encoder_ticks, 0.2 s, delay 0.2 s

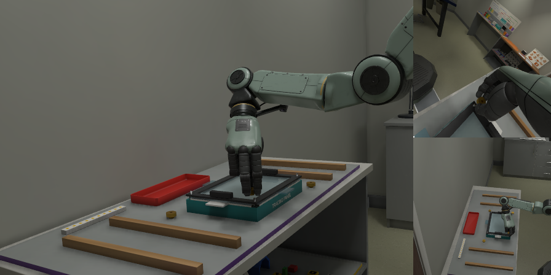R joints 27 34 63 34 -112 -110, 591 -155 96, 0 0 -100, -4 100 0, 15, tips 18 40 148, 31 71 149, 8 76 150, -14 52 67. Torso joints 710. Base. Camera 454 878 370, 22 -96 -15, -97 -22 -6
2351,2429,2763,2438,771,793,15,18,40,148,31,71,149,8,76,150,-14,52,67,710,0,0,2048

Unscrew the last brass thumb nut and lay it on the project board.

2333,2314,2950,2475,886,1082,1,21,54,144,30,65,148,8,67,147,-14,52,67,709,0,0,2048
